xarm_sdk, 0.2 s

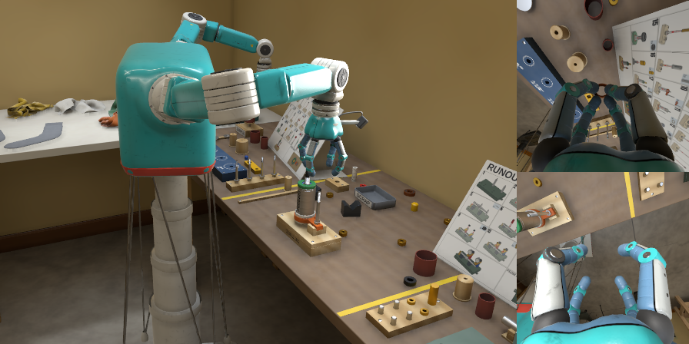R 353 -387 321, 0 1 -100, -71 -70 -1, 60, tips 0 -37 123, 37 0 123, 0 36 124, -37 0 123. L 367 586 218, 0 0 -100, 76 65 0, 12, tips 0 13 122, 17 0 123, 0 -13 122, -11 0 122. Base. Camera 38 -1501 771, 14 92 -38, 99 -14 3
right.set_servo_cartesian([353.2, -387.3, 320.5, -179.7, 0.3, -45.4])
right.set_gripper_position(403)
right.move_thumb(0.0, -36.8, 123.0)
right.move_index(36.6, 0.0, 123.4)
right.move_middle(0.0, 36.4, 123.5)
right.move_ring(-36.6, 0.0, 122.9)
left.set_servo_cartesian([366.9, 585.7, 217.7, 179.9, 0.0, 130.7])
left.set_gripper_position(80)
left.move_thumb(0.0, 12.7, 122.4)
left.move_index(16.7, 0.0, 122.6)
left.move_middle(0.0, -12.6, 122.2)
left.move_ring(-10.8, 0.0, 122.2)
base.move(0.0, 0.0, 0.0)

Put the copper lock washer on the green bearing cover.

right.set_servo_cartesian([353.1, -387.3, 320.5, -179.7, 0.4, -45.4])
right.set_gripper_position(401)
right.move_thumb(0.0, -37.1, 123.0)
right.move_index(36.5, 0.0, 123.5)
right.move_middle(0.0, 36.4, 123.6)
right.move_ring(-36.0, 0.0, 122.8)
left.set_servo_cartesian([399.2, 545.8, 237.4, 179.9, 0.0, 126.7])
left.set_gripper_position(0)
left.move_thumb(0.0, -10.3, 106.3)
left.move_index(-16.3, 0.0, 97.5)
left.move_middle(0.0, 18.4, 97.2)
left.move_ring(20.2, 0.0, 96.2)
base.move(-0.1, 0.0, 0.0)
